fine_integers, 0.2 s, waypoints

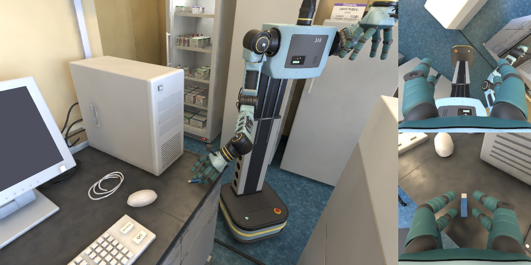R 328 -556 33, -7 -77 -64, -100 9 0, 28, tips 19 -22 131, 19 22 131, -19 22 131, -19 -22 131. L 410 -39 513, 0 0 -100, 0 -100 0, 112, tips 19 66 131, 19 -66 131, -19 -66 131, -19 66 131. Camera 949 -759 612, -82 27 -50, 28 96 5
32752,-55622,3279,16103,-17606,7538,2840,1858,-2237,13122,1857,2222,13135,-1857,2221,13135,-1857,-2238,13115,41042,-3933,51311,-31403,2,24,11170,1857,6611,13104,1857,-6608,13104,-1857,-6609,13104,-1857,6614,13101

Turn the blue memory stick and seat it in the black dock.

32748,-55577,2590,16229,-17560,7572,2806,1858,-2131,13033,1857,2244,13141,-1857,2244,13141,-1857,-2183,13057,40993,-3941,51341,-31410,2,12,11170,1857,6611,13104,1857,-6608,13104,-1857,-6609,13104,-1857,6614,13101
